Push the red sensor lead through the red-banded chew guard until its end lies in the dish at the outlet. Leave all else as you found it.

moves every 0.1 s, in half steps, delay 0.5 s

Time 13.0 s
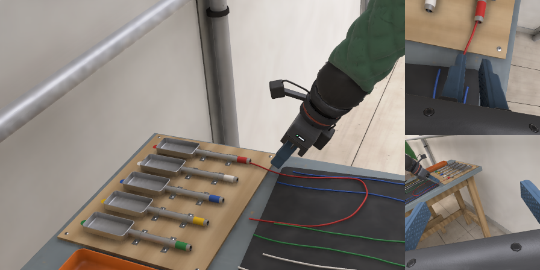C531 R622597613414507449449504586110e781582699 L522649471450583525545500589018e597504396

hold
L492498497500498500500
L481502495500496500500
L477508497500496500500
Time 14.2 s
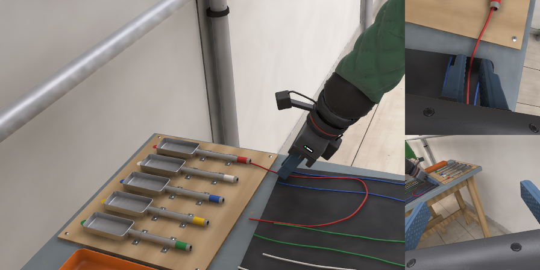C531 R622597613414507449449504586110e781582699 L522653468450583524542499591018e597508392

L504498498500500500500
hold
L501496502
L490490507
L480486513
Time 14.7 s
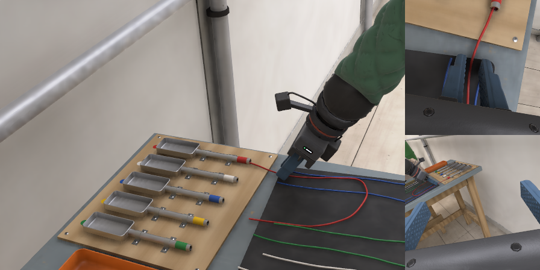C531 R622597613414507449449505586110e781582699 L522653468449583523542500591018e597508392

L470488522
L463492527501502502500
L461496530
L465496530
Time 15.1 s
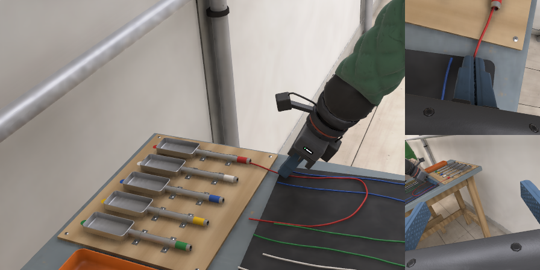C531 R622597613414507449449504586110e781582699 L522653468450583523542500591000e597508392

L475496524
L484494518501502502517
L493494509
L501496502500500500500
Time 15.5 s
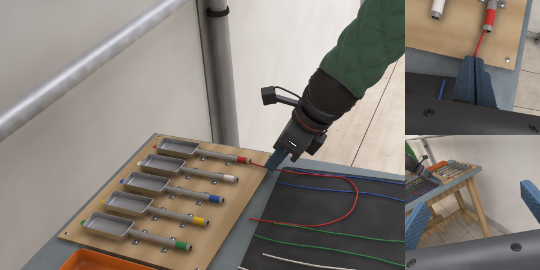C531 R622597613414507449449505586110e781582699 L514652473450583524543500590000e591507400

hold
hold
hold
L505480496
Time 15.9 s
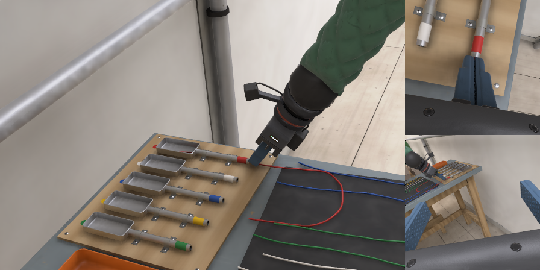C531 R622597613414507449449505586110e781582699 L508652478449583525544500590014e588507404

L508460494500500500515
L516438491
L523424488500500500529
L529418481
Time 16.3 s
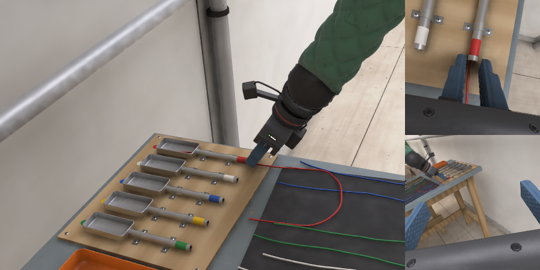C531 R622597613414507449449504586110e781582699 L509652478449583524544500590017e588507405

L531418476500500500511
L529430477
L526444480
L516460487
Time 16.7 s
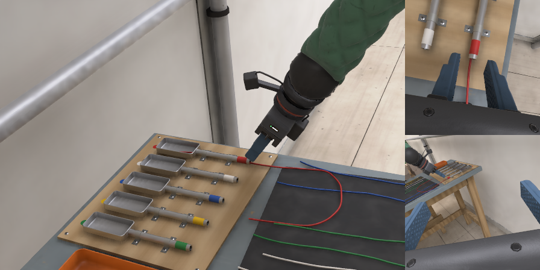C531 R622597613414507449449504586110e781582699 L511642476449583525544500590042e596494410

L511472491
L507486495
hold
hold
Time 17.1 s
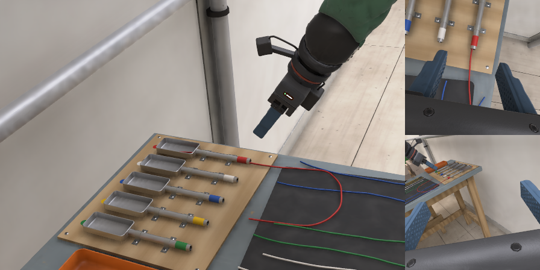C531 R622597613414507449449504586110e781582699 L517626472449582525544500590060e610479416

L503498497
hold
hold
hold
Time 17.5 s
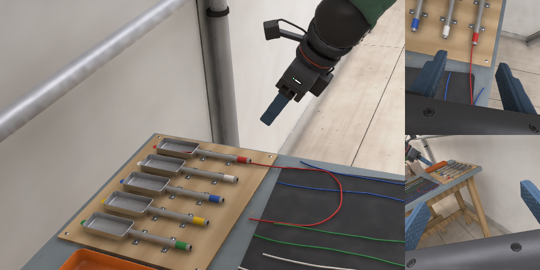C531 R622597613414507449449505586110e781582699 L519622470449583525544500590060e614476418

hold
hold
hold
hold
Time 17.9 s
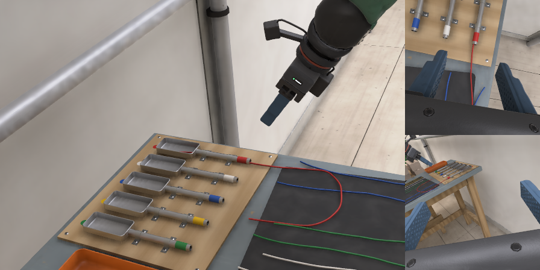C531 R622597613414507449449505586110e781582699 L519622470449583525544500590060e614476418

hold
hold
hold
hold
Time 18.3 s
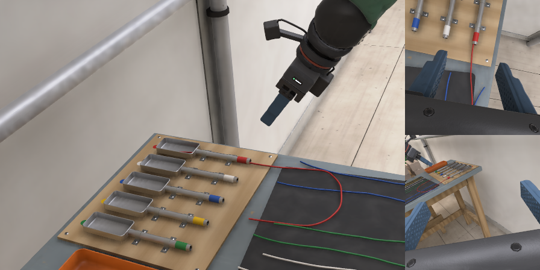C531 R622597613414507449449505586110e781582699 L519622470450583525544500590060e614476418

hold
hold
hold
hold
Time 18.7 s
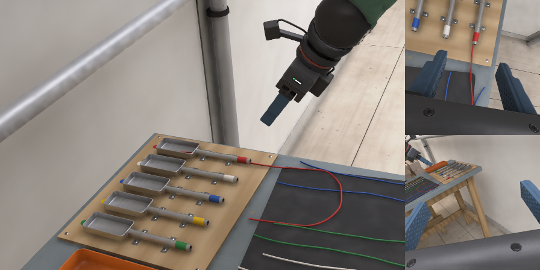C531 R622597613414507449449505586110e781582699 L519622470450583525544500590060e614476418

done
